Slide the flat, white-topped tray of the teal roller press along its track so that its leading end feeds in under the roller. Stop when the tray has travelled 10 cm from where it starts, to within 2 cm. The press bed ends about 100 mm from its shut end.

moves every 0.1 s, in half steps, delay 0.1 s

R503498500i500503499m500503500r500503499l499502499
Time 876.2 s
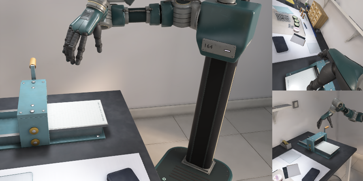C529 R471592470500600500450500413096t515488623i521606624m504606625r487607622l472604602e472587561

Ri501511495m500510498r499510496l497506496
hold
R503500503i501508496r499506498
Rm500502500
Rl500502499
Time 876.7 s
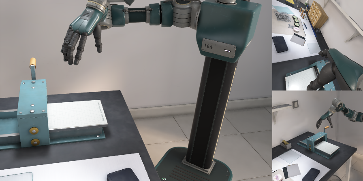C529 R471592470501600500450500413096t515488623i522614621m504616624r486617618l469609599e472587561

hold
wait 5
R504496501
R507496501
hold
hold
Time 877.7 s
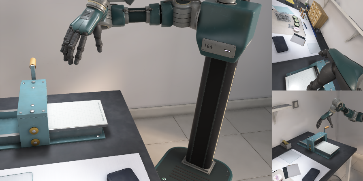C529 R471592470501600500450500413096t515488623i522614621m504617624r486617618l469610598e472587561

hold
R509516505500506500500
R517536511500512500500
R529558519500520500500
R535570524500524500500
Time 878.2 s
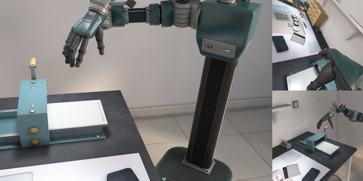C529 R473597471501600500445500416096t515488623i522614621m504617624r486617618l469610598e472589564

R542582527500528500500
R546586530500532500500
R551588532500532500500
R551586532500532500500
R555586534500532500500
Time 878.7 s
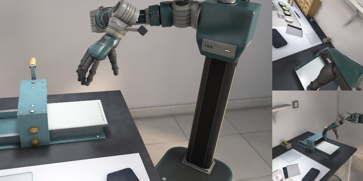C529 R484619479500600500425500434096t515488623i522614621m504617624r486617618l469610598e474596569

R555584534500532500500
R556582536502532501500
R558582537502532501500e510536485
R558582537501532498500e507522482
R556580536501532498500e502512478
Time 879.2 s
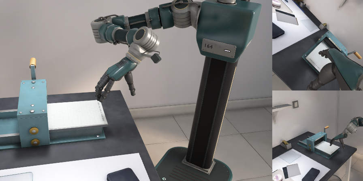C529 R498641488500600500409499458096t515488623i522615620m504617624r486617618l469610598e476605566

R547576531500524500500e503506477
R538568523500516500500e502504481
R524556515500508500500e500496487
R514544509e498492493
R507524504e498492496
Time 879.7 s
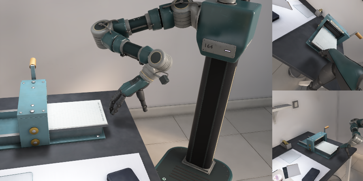C529 R508659494500600500404500473096t515488623i522615620m504617624r486617618l469610598e476605561

R503508503
hold
hold
hold
R493498496
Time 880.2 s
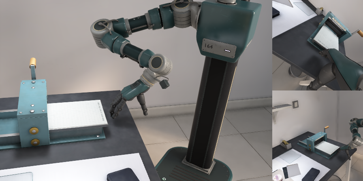C529 R508661495500600500404500473096t515488623i522615620m504617624r486617618l469610598e476605561

R479498493
R468498492
R462498489
R455498486
R447500485m501505498
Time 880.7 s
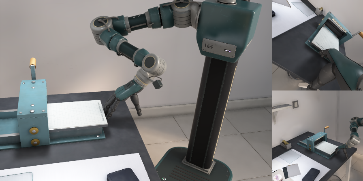C529 R501660492500600500404500473096t515488623i522614621m503608627r486613620l469610598e475602564

R433504481i501505497m502516494r501506497
R423506478m503519494r502514494
R418506477i501507496m504519494r502517492
R424504479i500507496m504519494r503517492
R436504481i499507496m504519494r503517491
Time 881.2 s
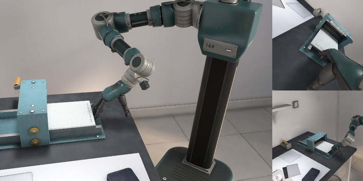C529 R487661489499600500403499474096t515488623i523613621m505607627r488612620l469610598e474599568

R447502482i498507496m503519494r501517491
R462500487i500507496m501518493r499516491
R478498489i501504498m499516493r497514491
R489494494i501502499m497513493r495509494
Rm496507495r495501499
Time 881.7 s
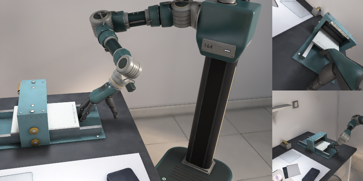C529 R480662487501600500403501474096t515488623i522617619m504622622r487624614l469610598e474598570

R498492499m497500498r496499501
Rm499495500
R502494501m501492502r498500500
R519490505m503491504r497500499
R540484512m503496503
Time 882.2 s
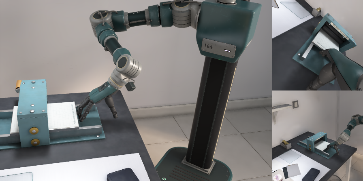C529 R479661487500600500404500473096t515488623i522616620m503615623r482623615l469610598e474598570

R558462514m501502501r498500500
R566440518
R560422516m499503499
R548416514
R535424511
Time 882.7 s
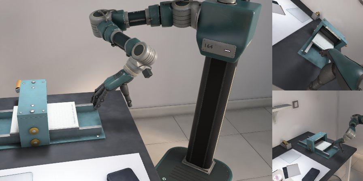C529 R493647490500600499404499473096t515488623i522616620m504616624r480623614l469610598e473596568

R524442509
R512466505
hold
hold
hold
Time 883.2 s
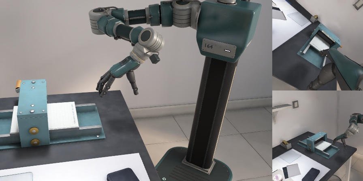C529 R497637491500600500404500473096t515488623i522616620m504616624r480623614l469610598e473593565

R504500501
hold
hold
hold
hold
hold
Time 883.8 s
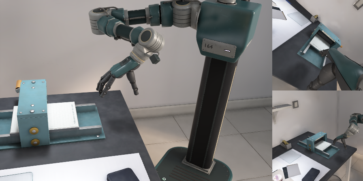C529 R497637492500600500404500473096t515488623i522616620m504616624r480623614l469610598e473593565

hold
hold
hold
hold
hold
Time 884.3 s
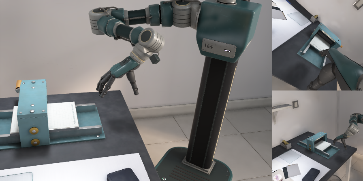C529 R497637492500600500404500473096t515488623i522616620m504616624r480623614l469610598e473593565

done
